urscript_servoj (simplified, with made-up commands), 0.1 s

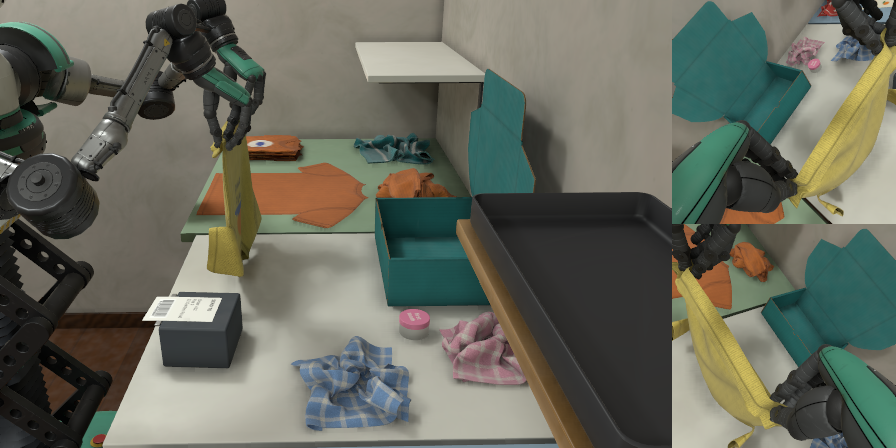R joints 73 26 -42 105 59 -104 33, 489 -52 1113, -13 0 -99, 89 44 -12, 0, tips 14 37 125, 22 52 126, 3 52 126, -12 47 122, -28 49 110. L joints 66 40 -31 109 66 -103 22, 492 164 1112, -12 0 -99, -90 43 11, 0, tips 14 -40 125, 21 -52 126, 5 -51 125, -12 -47 122, -28 -49 109. Torso joints 275. Base. Camera 666 -1144 1418, 2 92 -40, 100 -2 0
right: servoj([1.2742, 0.4504, -0.7340, 1.8325, 1.0358, -1.8142, 0.5717])
right: rq_move(255)
right: set_thumb([0.014, 0.037, 0.125])
right: set_index([0.022, 0.052, 0.126])
right: set_middle([0.003, 0.052, 0.126])
right: set_ring([-0.012, 0.047, 0.122])
right: set_little([-0.028, 0.049, 0.110])
left: servoj([1.1452, 0.7030, -0.5415, 1.8996, 1.1475, -1.7953, 0.3850])
left: rq_move(255)
left: set_thumb([0.014, -0.040, 0.125])
left: set_index([0.021, -0.052, 0.126])
left: set_middle([0.005, -0.051, 0.125])
left: set_ring([-0.012, -0.047, 0.122])
left: set_little([-0.028, -0.049, 0.109])
set_torso([0.275])
set_base([0.000, 0.000, 0.0000])

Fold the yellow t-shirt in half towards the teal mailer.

right: servoj([1.4117, 0.4720, -0.7928, 1.7797, 1.1789, -1.8285, 0.6226])
right: rq_move(254)
right: set_thumb([0.020, 0.079, 0.102])
right: set_index([0.018, 0.026, 0.113])
right: set_middle([0.005, 0.038, 0.119])
left: servoj([1.2924, 0.7409, -0.6252, 1.8536, 1.2770, -1.8226, 0.4329])
left: set_thumb([0.020, -0.080, 0.102])
left: set_index([0.019, -0.027, 0.114])
left: set_middle([0.005, -0.040, 0.119])
set_base([0.000, 0.000, 0.0002])
